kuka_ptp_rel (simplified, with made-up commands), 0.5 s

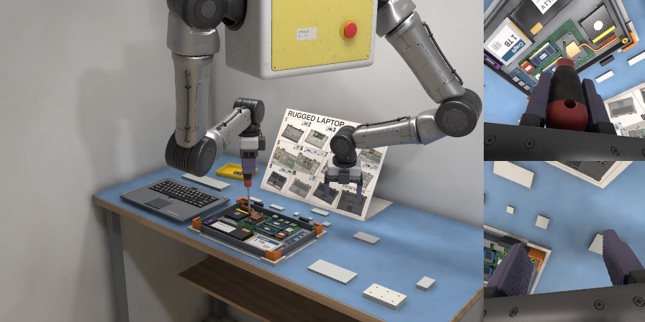R joints -33 29 -20 114 2 -69 71, 172 -283 119, 14 -11 -98, -62 -79 0, 82. L joints 11 2 -55 95 11 -100 116, 319 -44 197, 0 1 -100, 87 -50 -1, 31. Torso joints 654. Base. Camera -1137 776 829, 82 -45 -34, -48 -88 -1

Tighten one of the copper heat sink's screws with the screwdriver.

R: PTP_REL {A1 0.08, A2 -0.06, A3 -0.04, A4 -0.16, A5 -0.03, A6 0.08, A7 -0.01}
L: PTP_REL {A1 -6.37, A2 -4.89, A3 8.39, A4 -0.37, A5 -8.75, A6 0.17, A7 23.63}
L: GRIP(22.2)
